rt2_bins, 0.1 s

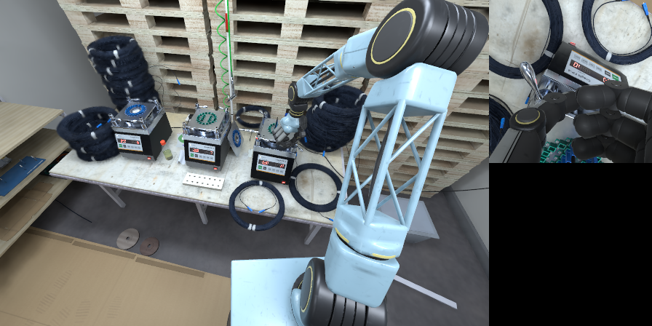R 721 -47 302, -1 0 -100, -14 99 1, 0, tips 0 1 175, 30 14 132, 0 14 132, -30 14 132. Base. Head -2 50. Camera 16 200 989, 65 -2 -76, -4 -100 0

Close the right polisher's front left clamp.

0 139 142 128 128 128 128 255 128 128 128 128 128 128 128 128 128 128 128 128 128 128 128 128 128
